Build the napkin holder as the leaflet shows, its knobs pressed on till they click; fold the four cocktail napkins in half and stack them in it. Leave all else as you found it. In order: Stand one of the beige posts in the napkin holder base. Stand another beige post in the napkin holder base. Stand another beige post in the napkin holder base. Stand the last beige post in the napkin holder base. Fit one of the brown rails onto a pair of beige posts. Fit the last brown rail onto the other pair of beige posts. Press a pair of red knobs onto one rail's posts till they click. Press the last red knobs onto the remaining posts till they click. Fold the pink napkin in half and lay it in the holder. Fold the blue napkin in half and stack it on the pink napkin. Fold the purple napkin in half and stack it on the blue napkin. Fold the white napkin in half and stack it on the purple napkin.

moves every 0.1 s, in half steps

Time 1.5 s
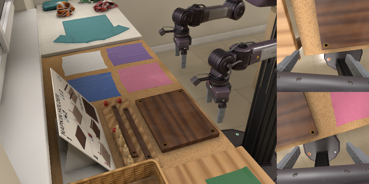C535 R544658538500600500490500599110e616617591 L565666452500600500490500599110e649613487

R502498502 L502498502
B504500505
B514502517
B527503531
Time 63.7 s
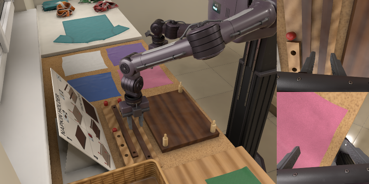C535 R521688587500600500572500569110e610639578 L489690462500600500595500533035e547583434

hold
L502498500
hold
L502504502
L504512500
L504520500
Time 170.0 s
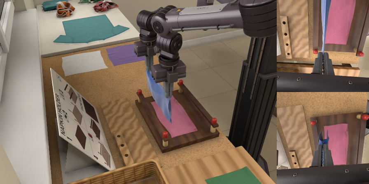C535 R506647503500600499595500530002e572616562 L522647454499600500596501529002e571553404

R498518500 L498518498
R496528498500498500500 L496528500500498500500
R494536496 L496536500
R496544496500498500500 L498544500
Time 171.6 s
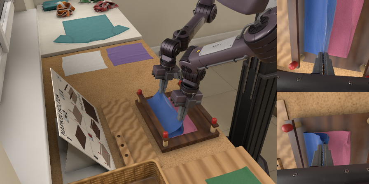C535 R521680506481598493593520532002e581616585 L536680458480598494593521531002e578570405

R540530513496500512500 L540530513498500512500
R540530513496500512500e483486544 L540530513498500512500
R538530513496500512500 L540528513496500512500
R534526513496500510500 L534526513496500510500
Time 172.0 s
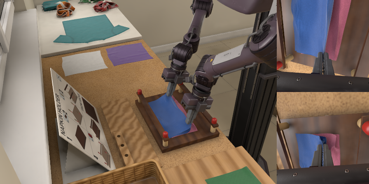C535 R529687509472596490591529531002e577613595 L544687460472596492591530530002e582574405

R530522511498500508500 L530522511498500508500
R524516509498500506500 L522516507498500508500
R516510504498500504500 L516510506
L510504504
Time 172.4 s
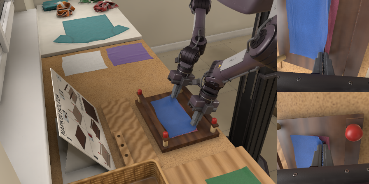C535 R534691510468594488589534530002e576611598 L549691462467594490589534530002e583576406

hold
hold
R502500502
hold
hold
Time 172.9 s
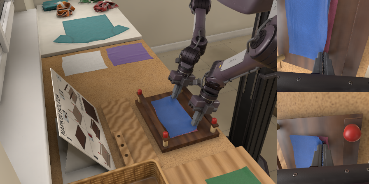C535 R534691510468594488589534530002e576611598 L550691462467594490589534530002e583577406

R502498502
R504498502
R504498502
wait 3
R502498502500500500513 L502498502500500502513
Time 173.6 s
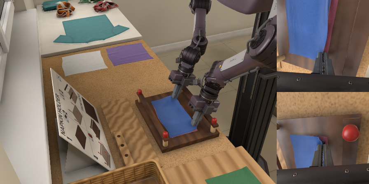C535 R535691510468594489589534530002e576611598 L550691462467594490589534530002e583576406

hold
hold
R500500500
hold
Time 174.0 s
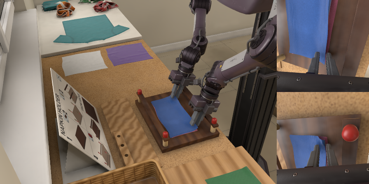C535 R535691510468594489589534530015e576611598 L550691462466594490589535530015e583576406

hold
R502498502
R506496502 L506498502
R510496504 L510494502
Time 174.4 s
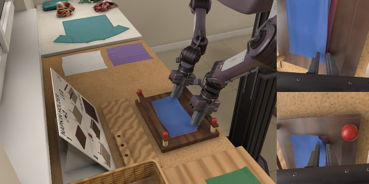C535 R535691511468594489589534530015e576611598 L550691462466594490589535530015e583576406

R512492504 L512490504
R512488504 L512488504e498492496
R510482504 L510482502500500498500e500490494
R504474502502500496506 L504474502502500494506
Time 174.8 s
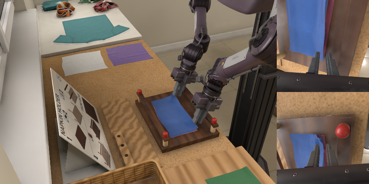C535 R537687511468594489589534530015e576611600 L552688463468594491589534530015e583575405

R496458498507500482500 L496460502505500482500
R488442496509500472525 L488446498509502472525
R480442495511500468500 L480442491509502468500e484474496
R474452495511500468527 L474448489509500468521
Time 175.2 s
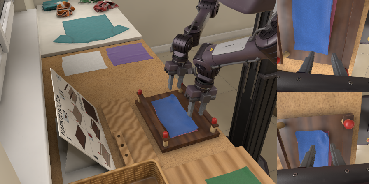C535 R534676510489599495594512532042e585613592 L549676462486599497594514530046e584571402

R474468495509500474500 L476460491507498472500
R480478495507500482500 L482474493505498480500
R490486498502500490500 L490486500502500488500
hold
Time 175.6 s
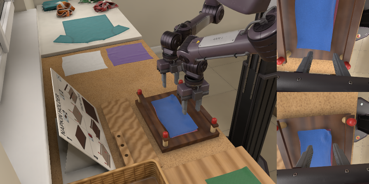C535 R530672509501600499595499532047e588616579 L545672460499600501595500531047e579568403

hold
hold
hold
hold
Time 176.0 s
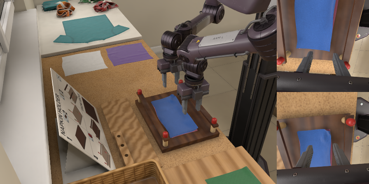C535 R530672509501600499595500532047e588616579 L545672461500600501595500531047e579568404

L500500500
R500500502 L500500502
R500500502
L502500502
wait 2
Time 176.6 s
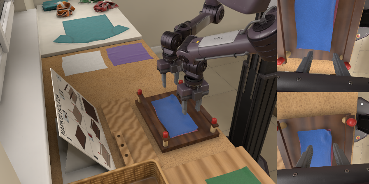C535 R530672509501600499595500532047e588616579 L545672461500600501595500531047e579568404

B500498500
B500493500
B500486500
B500478500
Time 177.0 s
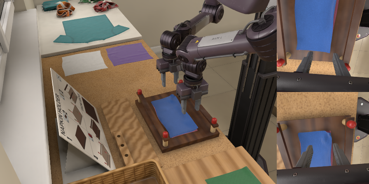C535 R529672510500600499595500532047e587616582 L545672462500600501595500531047e578568407

B501471500
B501464500
B500459500
B500453500
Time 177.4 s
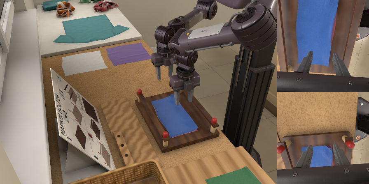C535 R524672527501600499595500532047e582616597 L539672478500600501595500531047e573568421

B501448500
B501444500
L500498504 B500441499
B500437499
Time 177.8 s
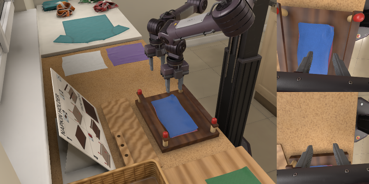C535 R517672547501600499595500532047e574616620 L532672498500600501595500531047e565568445

B501435500
B501434500
B501434500
B501434500
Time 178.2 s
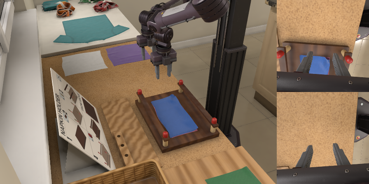C535 R506672578501600499595500532047e565616648 L522672530500600501595500531047e556568473

B500435500
B500438500
B501441500
B501444500
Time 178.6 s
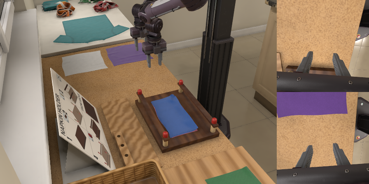C535 R497672605501600499595500532047e556616675 L513672557500600500595500531047e547568499

B500448500
B500453500
B501459500
B501465500
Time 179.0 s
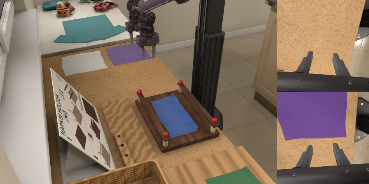C535 R490672626501600499595500532047e549616695 L506672577500600500595500531047e540568520

B500471499
B500478499
B500486500
B500493501
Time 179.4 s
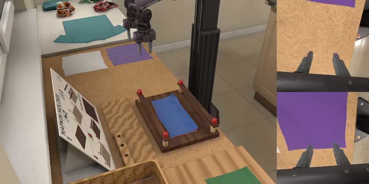C535 R487672635501600498595500532047e546616705 L503672587500600500595500531047e536568530

hold
hold
hold
hold
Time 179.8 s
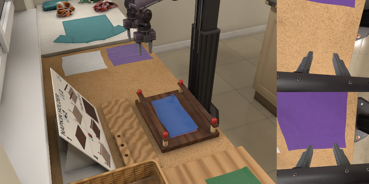C535 R487672635501600499595500532047e546616705 L503672587500600501595500531047e537568530

hold
hold
hold
hold
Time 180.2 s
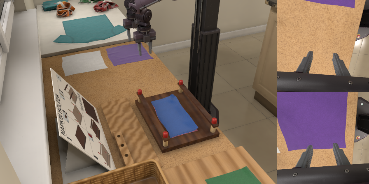C535 R487672636501600499595500532047e545616706 L503672587500600501595500531047e537568530

R500500502 L500500502
R496502514 L494502514
R487506528 L487504530
R479512545 L479510543
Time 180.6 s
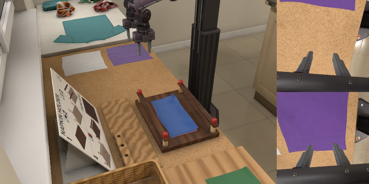C535 R486673638501600499595500532047e547616706 L501673590500600501595500531047e534569532

R472518557 L470516555
R468526565 L466524565
R464534569500502500500 L464532569500502500500
R466540567 L464538567
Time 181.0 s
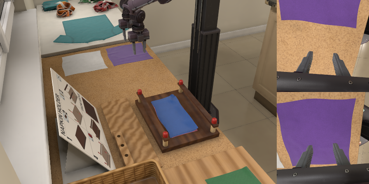C535 R478679652501600499595500531047e552615705 L493678603500600500595500530047e524576544

R468544563 L468542563
R470548559 L470546559e468526569
R472550555 L472550553e474524569
R479550543 L477548545
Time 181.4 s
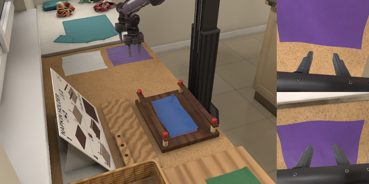C535 R471690665501600499595499531047e552615702 L486689616500600500595500530047e517582560

R483546534 L485546536
R489536524 L489536524
R494526516 L494526514
R498518506 L498518506
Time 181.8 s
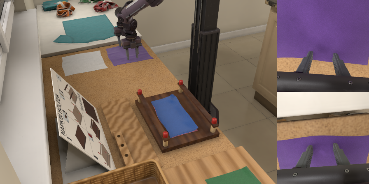C535 R468699671501600499595499531047e549616701 L483698622500600500595500530047e516587570

R500512500 L500512502
R502508500 L502508498
R502506500 L502506498
L502504498
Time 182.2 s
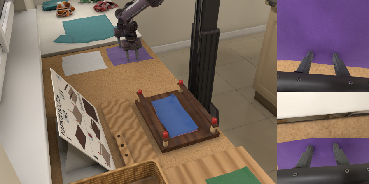C535 R468700671501600499595500531047e549616700 L483700623500600500595500530047e517588571

hold
hold
R502506500500500500493 L500500500500500500494
hold
L502500500500500500494
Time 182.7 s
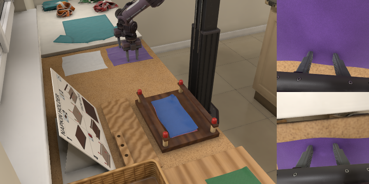C535 R468700671500600499595500531047e548616701 L483700623500600500595500530042e517588571

R502506500500500500504
L502500500
hold
R504506500498500500494 L502500500500500500494
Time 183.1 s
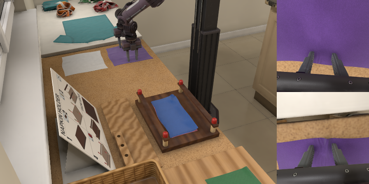C535 R468700671500600499595500531041e548616701 L483700623500600500595500530041e517588571

hold
hold
hold
hold
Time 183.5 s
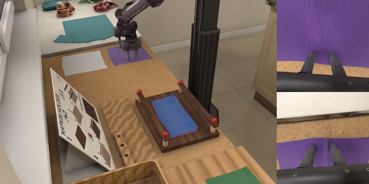C535 R468700671500600499595500531036e549616700 L483700623500600500595500530035e517588571

hold
R504506500500500500494 L502500500500500500495
hold
hold
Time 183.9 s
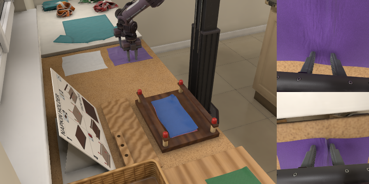C535 R468700671500600499595500531032e548616701 L483700623500600500595500530035e517588571

hold
hold
hold
R504506500500500500493 L500500500500500500495
hold
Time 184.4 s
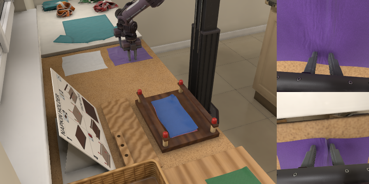C535 R468700671500600499595500531032e548616701 L483700623500600500595500530026e517588571

hold
R504506500500500500504
hold
hold
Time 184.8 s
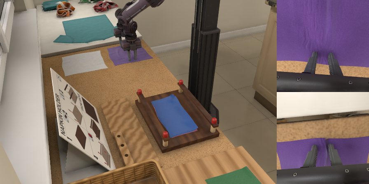C535 R468700671500600499595500531026e548616701 L483700623500600500595500530026e517588572

R502506500498500500494 L502500500500500500495
hold
hold
hold
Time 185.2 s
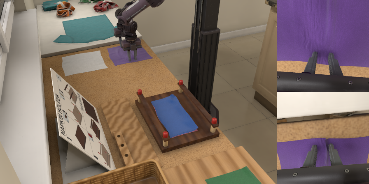C535 R468700671500600499595500531023e549616700 L483700623500600500595500530021e517588572

hold
hold
R504506500500502500494 L502500500500500500495
hold
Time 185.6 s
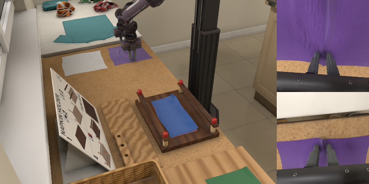C535 R468700671500600499595500531016e549616701 L483700623500600500595500530016e517588572

hold
hold
R504506500500500500495 L500500500500500500496
hold
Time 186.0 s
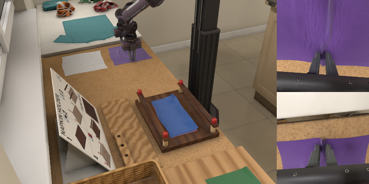C535 R468700671500600499595500531013e549616701 L483700623500600500595500530012e517588572

hold
R504506500498500500494 L502500500502500500494
R504506500498500500494 L502500500502500500494
L502500500500500502495
